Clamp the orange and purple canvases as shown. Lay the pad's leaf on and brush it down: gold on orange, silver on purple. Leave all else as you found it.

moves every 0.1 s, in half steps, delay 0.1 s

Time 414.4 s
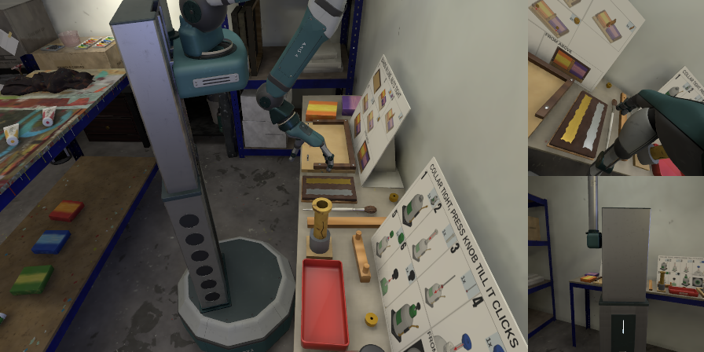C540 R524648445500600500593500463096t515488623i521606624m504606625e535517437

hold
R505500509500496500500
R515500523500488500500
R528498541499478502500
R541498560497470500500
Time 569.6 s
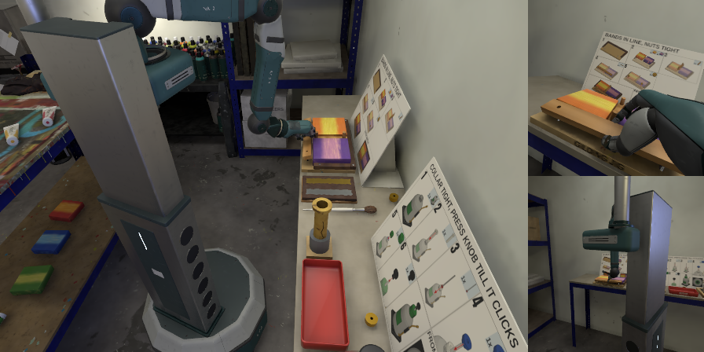C540 R529668511533583546594468490013t516527624i515567625m507545563e496548490

hold
Rt500507498i501492498
Rt500499500i500499500
Rt500498500i500502500
Rt500497500i500505500
hold
Rt500498500
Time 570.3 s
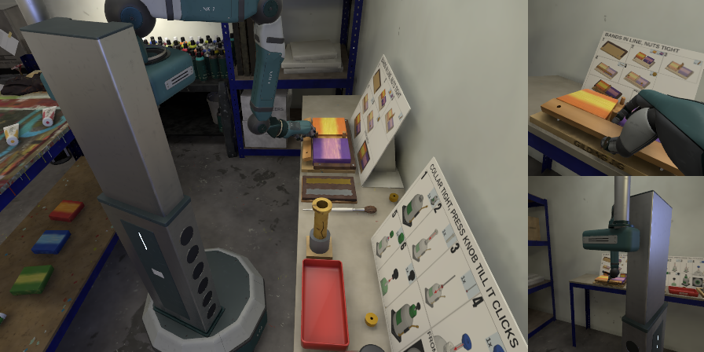C540 R529669511533583546594468490017t516524624i515569625m507545563e496548490

hold
Ri500502500
Ri500503500
R500498500
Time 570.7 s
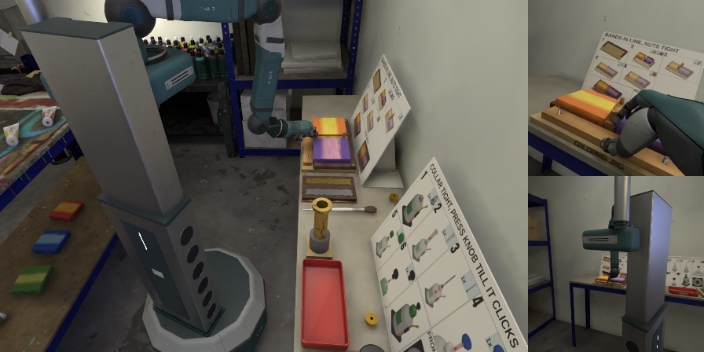C540 R529669511533583546594468490020t516523624i515571625m507545563e496548490

R499494502
R499492502
R497494500
R497494500
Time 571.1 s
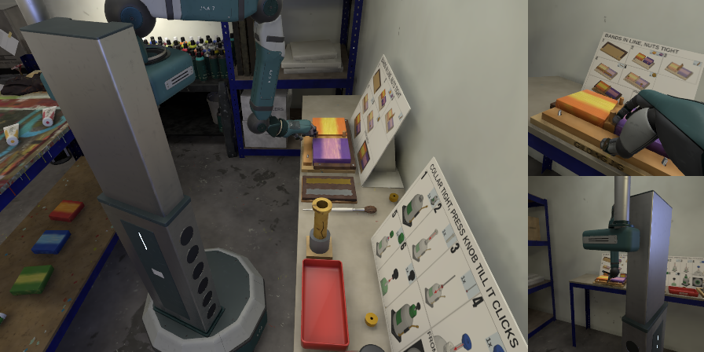C540 R529668511533583546594468490021t516523624i515572625m507545563e496547490

Ri500500501
Ri500499500
R500500500
hold
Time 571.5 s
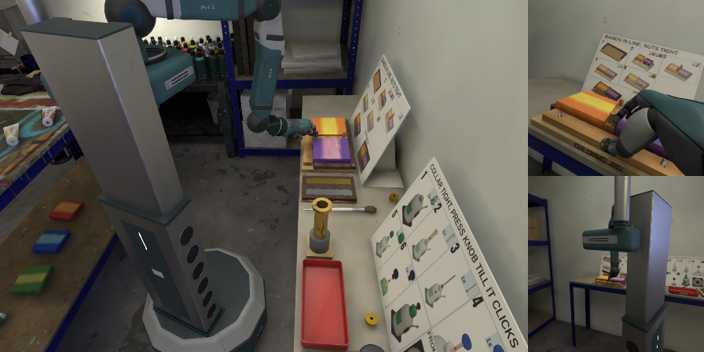C540 R528667511533582546594468490021t516523624i515573626m507545563e496547490

hold
R494484501
R491466498t500497500i500503500m500499503
R494454482494500498500m500499507
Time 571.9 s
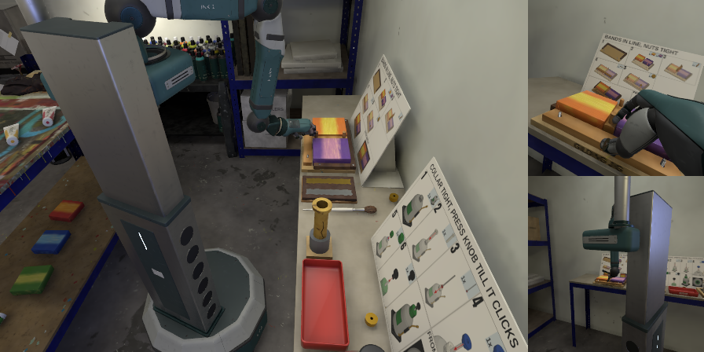C540 R528666511533583546594468490021t516523624i515572625m507545563e496546491

R499454460488502498500t500497500m500498507
R505464431481506497500m500500506
R507478410476508498500m500500505
R508484400473508498500
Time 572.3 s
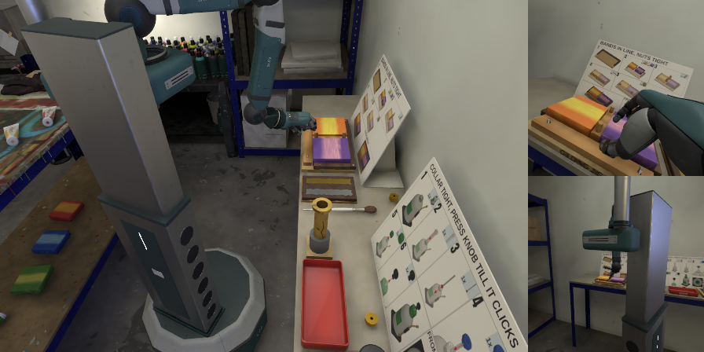C540 R528657503535585539594466491024t515520624i515575625m507543570e497536486

R509484398473508498500
R510486397472508500500
R510486397473508501500
R510486397473508504500
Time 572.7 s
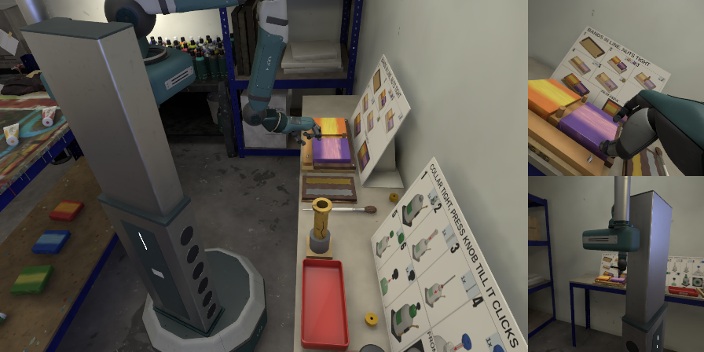C540 R529654481537591520593464492025t515519624i515575625m507543574e500530472

R509484396473508504500
R509486398475508505500
R508486406476506504500
R507490425481504505500
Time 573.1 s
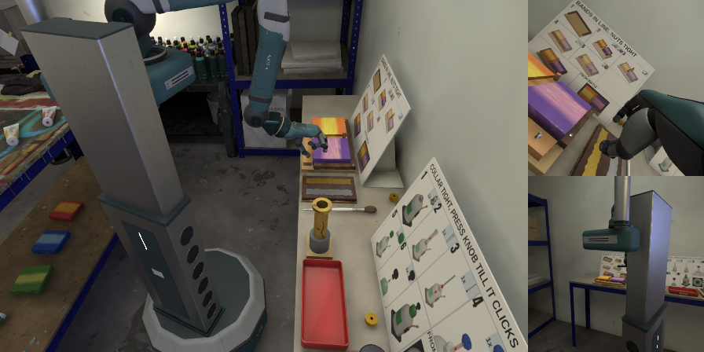C540 R531651460535594500593465494025t515519624i515575625m507543574e499525457

R505492447486504504500
R503496471
hold
R500500497
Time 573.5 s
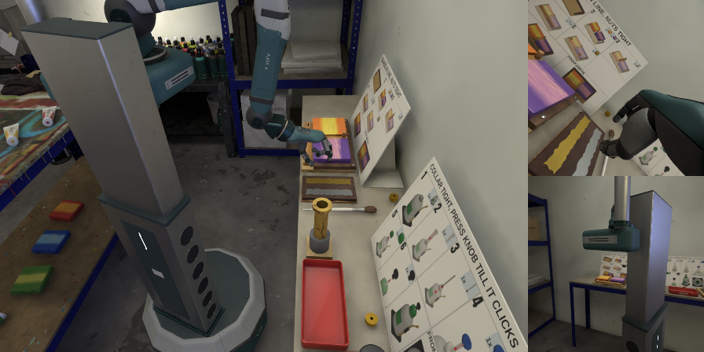C540 R532650448533594490594467495025t515519624i515575625m507543574e498522450

hold
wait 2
B498500501
B492500504
B483500510
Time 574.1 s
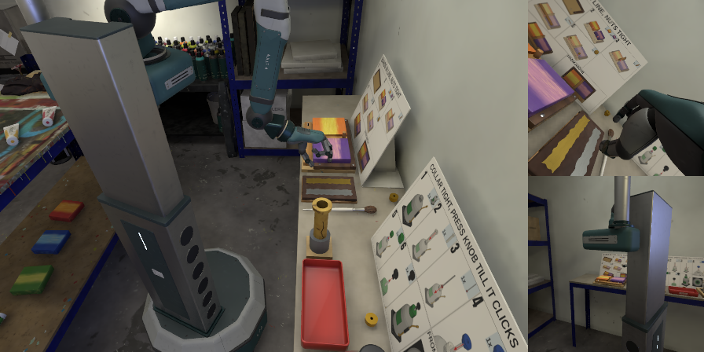C540 R532650448533594490594467495025t515519624i515575625m507543574e498522450

B474500515
B465499520
B457499525
B449499528
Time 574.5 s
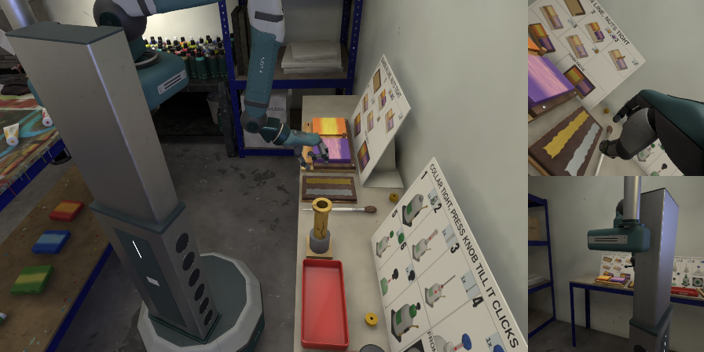C540 R528650444533594491594467498025t515519624i515575625m507543574e494522444

B443498531
R498500499 B437498536
R499500502 B433498538
B429498539
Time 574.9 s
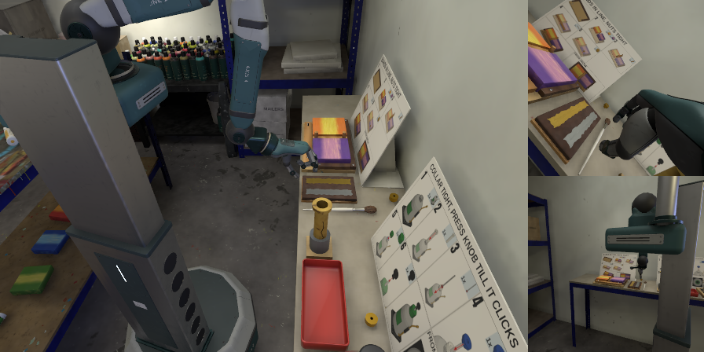C540 R519650434534594494594467507025t515519624i515575625m507543574e484522431

B427497542
B426497542
B427497541
B428497539
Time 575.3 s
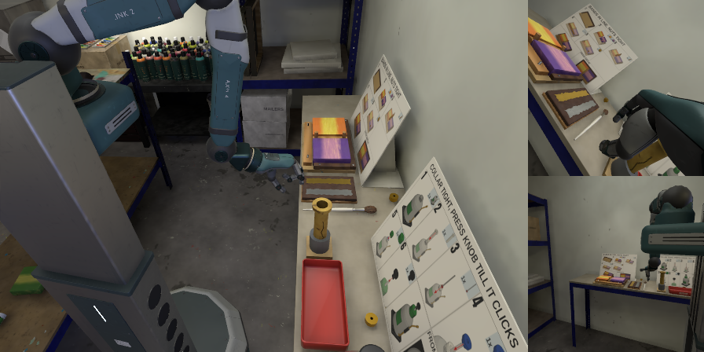C540 R508650420534594499592467518025t515519624i515575625m507543574e474522413

B430497539
B434498536
B439498533
B446498531
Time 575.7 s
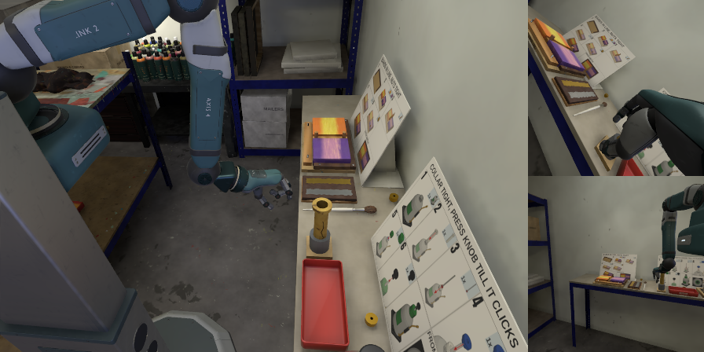C540 R499650404534594502590467528025t515519624i515575625m507543574e467522394

B452498528
B460499522
B468499516
R503500500 B477499512
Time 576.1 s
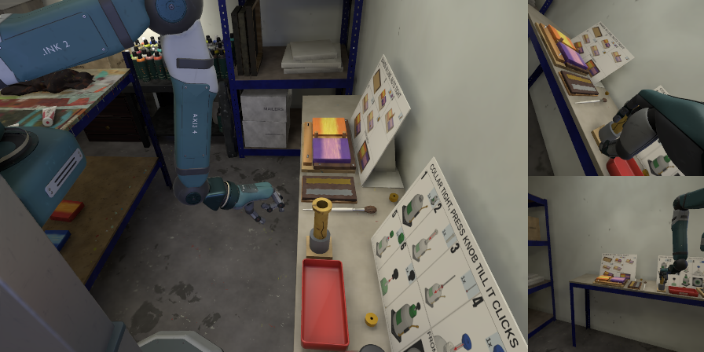C540 R494650393534594505587467536025t515519624i515575625m507543574e462522380

R502500501 B486500508
hold
hold
hold
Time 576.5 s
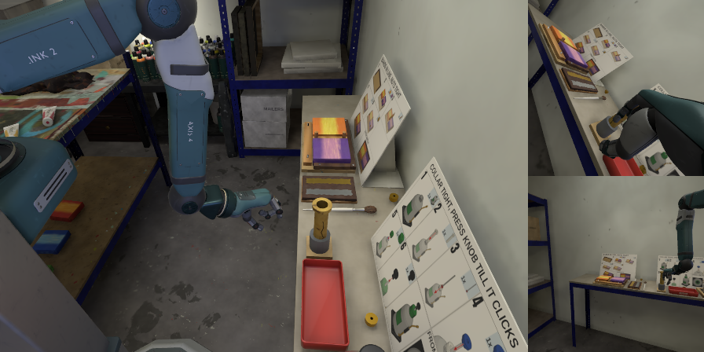C540 R493649388534594506586467538025t515519624i515575625m507543574e461522375

hold
hold
hold
hold
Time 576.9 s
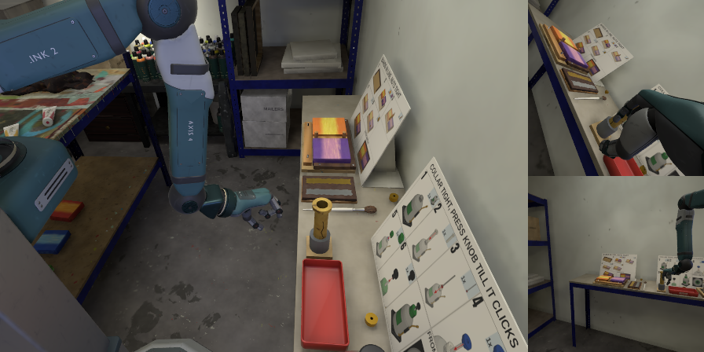C540 R493649389534594506586467538025t515519624i515575625m507543574e461522375

R512500486496500499500
R523500470488502498500
R538500448483502499500
R549500432477502499500
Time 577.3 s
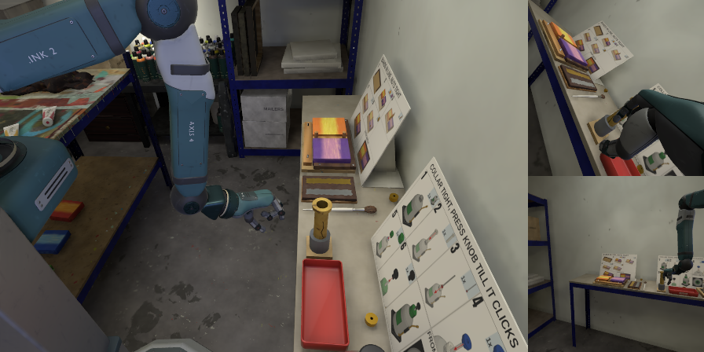C540 R495650386534594502586468539025t515519624i515575625m507543574e462521373

R557500422473502498500
R561500418473500498500
R560500415472500500500
R562500413470498501500
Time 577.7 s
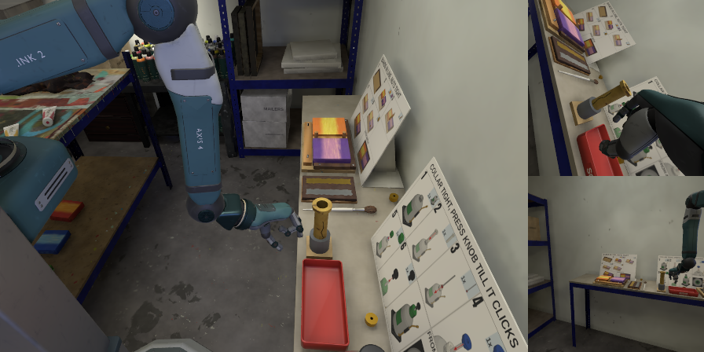C540 R506650371535592486586474543025t515519624i515575625m507543574e464519363

R563500415472498503500
R565502416473498504500
R568512421475496502500
R573526431476494504500
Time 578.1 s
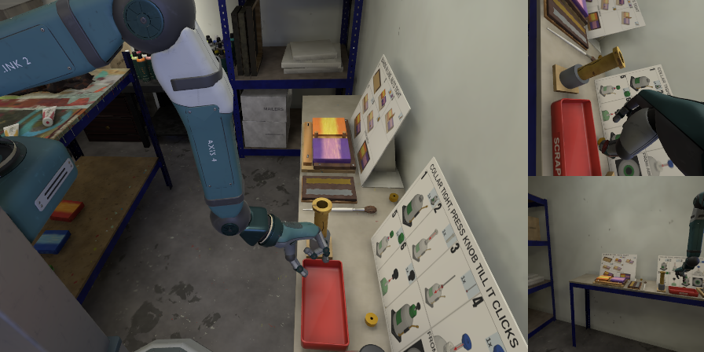C540 R519650353534589468586484549025t515519624i515575625m507543574e465519352

R577540445479492503500
R580548457482492503500
R575554469485492503500
R568554481489494501500
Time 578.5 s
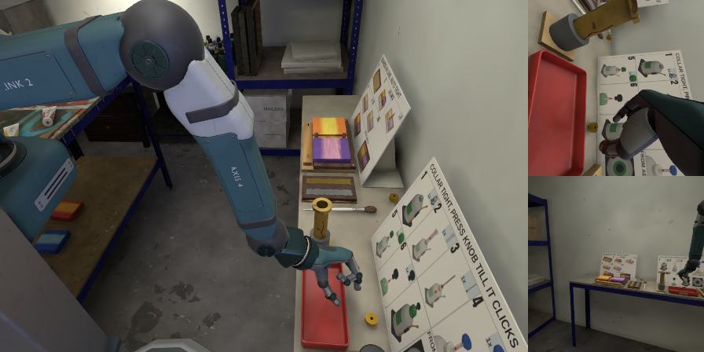C540 R535657340534584456584495554025t515519624i515575625m507543574e467529346

R552546491493494502500
R537532497494496501500
R520516501
R506506502
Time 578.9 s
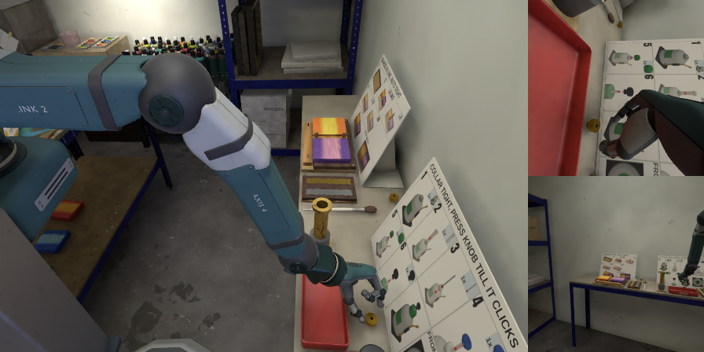C540 R546667337534581452581500558025t515519624i515575625m507543574e468542344

hold
hold
hold
hold
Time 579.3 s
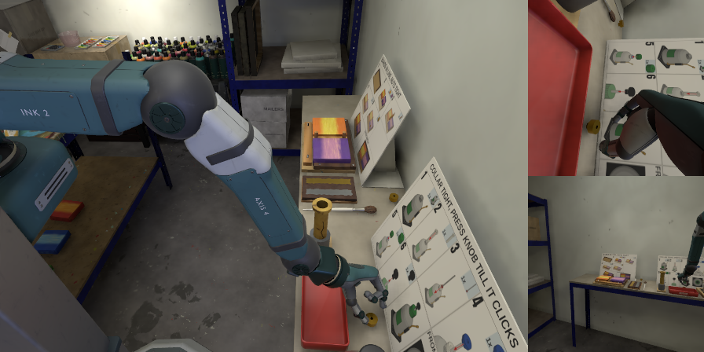C540 R547667337534581452581500558025t515519624i515575625m507543574e468544344

R502514501
R503528503
R502534504
R502530504
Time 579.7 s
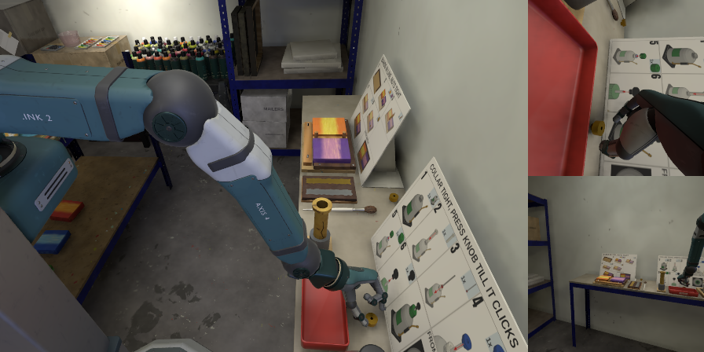C540 R548671338534581452581500558025t515519624i515575625m507543574e468547345

R502526501
R500522500500500500500
R500512500
hold
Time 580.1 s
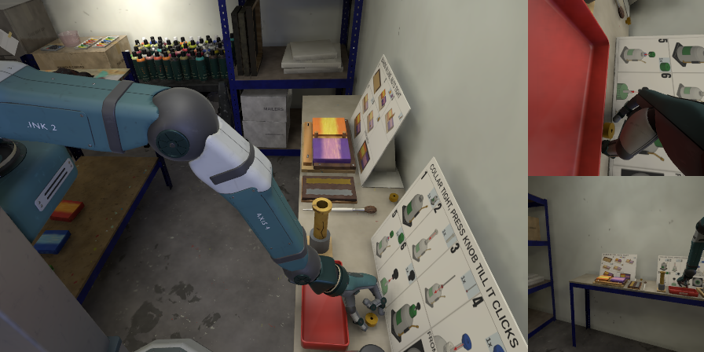C540 R548676338534581452581500558025t515519624i515575625m507543574e468553345

hold
Rt500505500i500495500
hold
hold
Rt500504500i500495500
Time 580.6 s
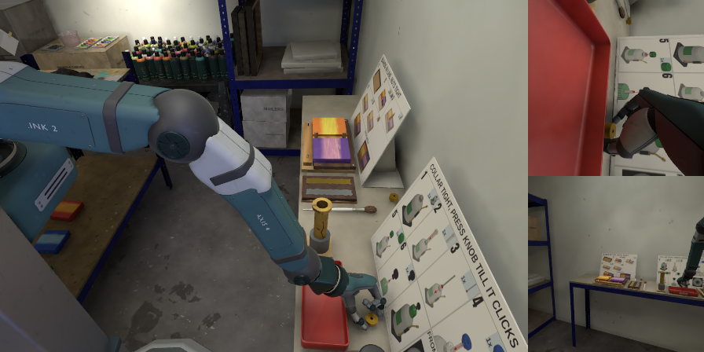C540 R548676338534581453581500558019t516523624i515571625m507543574e467553345

hold
Rt500503500i500495500
Rt499504500i500495500
Ri500495500
